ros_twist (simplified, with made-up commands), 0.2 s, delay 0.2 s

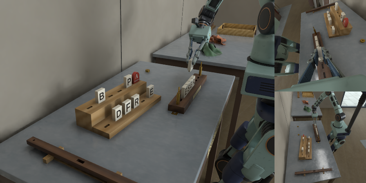R 347 -154 960, 1 74 -68, 100 -2 0, 15. Base. Camera 84 958 1292, 40 -82 -41, -89 -45 1

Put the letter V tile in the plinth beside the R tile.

twist: {linear: {x: -0.020, y: -0.030, z: -0.123}, angular: {x: 0.02, y: 0.00, z: 0.03}}
gripper: {position: 0.000}
cmd_vel: {linear: {x: 0.000, y: 0.000}, angular: {z: 0.00}}
